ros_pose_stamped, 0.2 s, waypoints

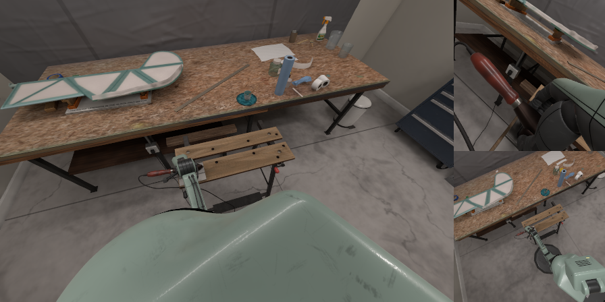R 549 -149 789, 3 8 -100, 95 -31 1, 41, tips 19 33 148, 28 88 150, 5 98 149, -16 95 146. Base. Head -45 56. Camera 78 -50 1597, 40 -40 -83, -71 -70 0
pose: {position: {x: 0.5491, y: -0.1490, z: 0.7891}, orientation: {x: -0.809, y: -0.586, z: -0.038, w: 0.023}}
gripper: {position: 0.0409}
thumb: {thumb_x: 0.0193, thumb_y: 0.0329, thumb_z: 0.1482}
index: {index_x: 0.0275, index_y: 0.0876, index_z: 0.1496}
middle: {middle_x: 0.0048, middle_y: 0.0980, middle_z: 0.1491}
ring: {ring_x: -0.0161, ring_y: 0.0946, ring_z: 0.1456}
base: {forward: 0.0000, left: 0.0000, turn_left: 0.000}
head: {pan: -0.789, tilt: 0.977}

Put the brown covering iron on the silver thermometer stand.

pose: {position: {x: 0.5490, y: -0.1489, z: 0.7821}, orientation: {x: -0.809, y: -0.586, z: -0.037, w: 0.026}}
gripper: {position: 0.0279}
thumb: {thumb_x: 0.0193, thumb_y: 0.0332, thumb_z: 0.1482}
